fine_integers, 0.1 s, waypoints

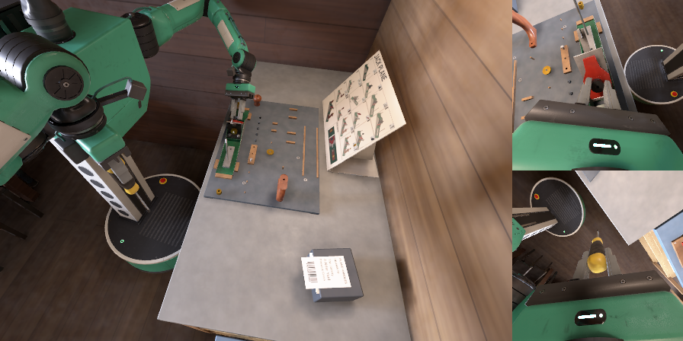R 375 -255 335, 0 1 -100, 94 -35 -1, 28. L 422 243 81, 10 -71 -70, -93 18 -32, 23. Base. Camera 694 -435 716, -15 57 -81, 95 31 4
37488,-25521,33511,-25690,-17867,-53,2846,42152,24308,8054,15239,-21139,9758,2313,0,0,0

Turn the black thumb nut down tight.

37522,-25496,33505,-25683,-17860,-61,20,42298,24356,8070,7709,-26953,11870,10,0,-3,-6
